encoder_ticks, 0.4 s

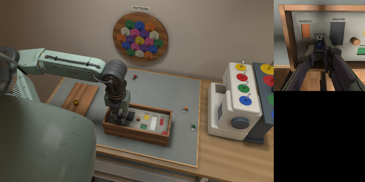R joints -52 100 78 142 -105 -89 89, 501 -102 94, 0 0 -100, 0 -100 0, 17. Torso joints 605. Base. Camera 70 -277 788, 64 15 -76, 23 -97 0
1452,3185,2932,3661,848,1030,3065,17,605,0,0,2048

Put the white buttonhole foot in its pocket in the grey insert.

1444,3195,2888,3641,807,1005,3078,26,605,0,0,2048
